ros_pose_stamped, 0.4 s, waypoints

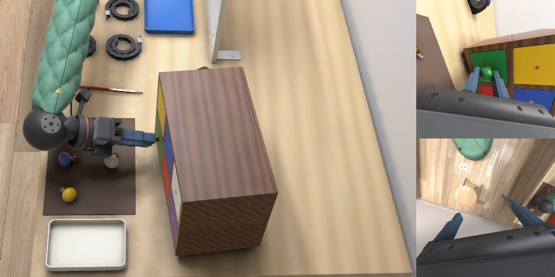R 541 48 400, 0 0 -100, 0 100 0, 110. L 819 557 71, 44 84 -31, 49 6 87, 28. Camera 1497 42 1222, -42 43 -80, 61 79 10
right_pose: {position: {x: 0.5411, y: 0.0478, z: 0.3995}, orientation: {x: 0.000, y: -1.000, z: 0.001, w: 0.001}}
right_gripper: {position: 0.1100}
left_pose: {position: {x: 0.8190, y: 0.5569, z: 0.0713}, orientation: {x: 0.353, y: 0.728, z: 0.587, w: 0.020}}
left_gripper: {position: 0.0282}

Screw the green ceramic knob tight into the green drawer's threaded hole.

right_pose: {position: {x: 0.5410, y: 0.0475, z: 0.3996}, orientation: {x: 0.000, y: -1.000, z: 0.001, w: 0.000}}
left_pose: {position: {x: 0.8193, y: 0.5564, z: 0.0720}, orientation: {x: 0.614, y: 0.526, z: 0.547, w: -0.217}}
left_gripper: {position: 0.0253}
